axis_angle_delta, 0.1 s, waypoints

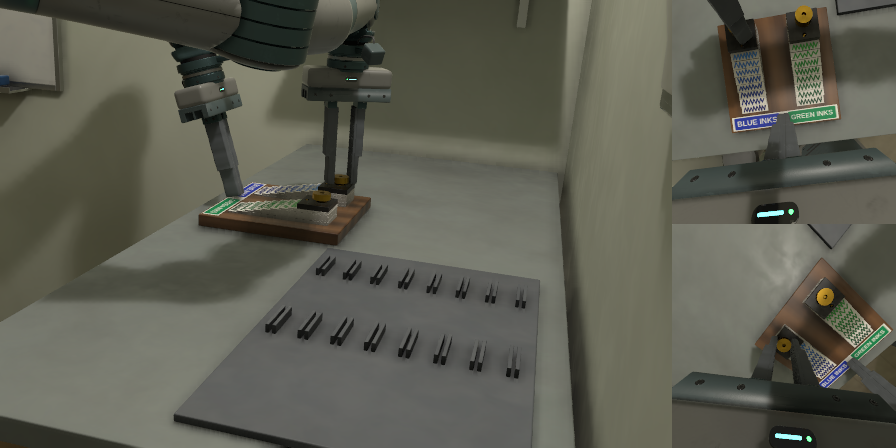R 690 -55 64, 0 0 -100, -100 8 0, 25. L 530 -6 35, 25 -17 -95, -57 -82 0, 0. Base. Camera 292 -1109 338, 33 89 -30, 94 -33 6

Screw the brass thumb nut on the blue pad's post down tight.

right position: 0.0 0.1 0.1; rotation: 0.00 0.02 -1.00 2.8; gripper: 1.3
left position: 0.1 0.0 -0.1; rotation: 0.75 0.65 -0.12 0.8
base: 0.0 0.1 0.0
